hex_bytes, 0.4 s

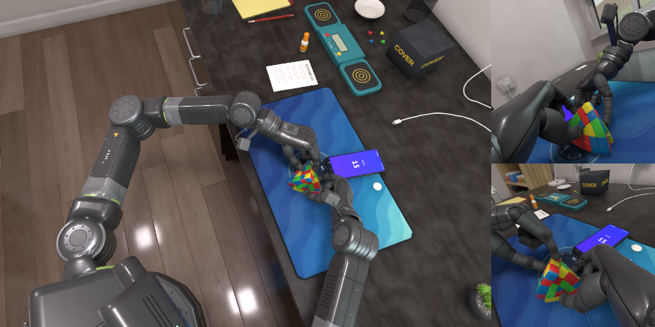R 201 774 290, -51 73 46, 69 3 73, 27, tips 16 18 125, 15 75 126, 7 43 73, -10 40 64, -21 39 58. L 177 730 326, 41 82 -38, -85 50 15, 12, tips 13 -26 125, 15 -62 125, 7 -44 70, -10 -41 62, -22 -39 56. Camera 801, 2 91 41, 100 -2 0

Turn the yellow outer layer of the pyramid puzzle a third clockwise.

8027FE80981184980BE1F80583A7F48097CD7F08007FF7F48008067F28008008008577918196F473D963FFF8008008007FF7DA80680180281B80080D81080A7FE80E
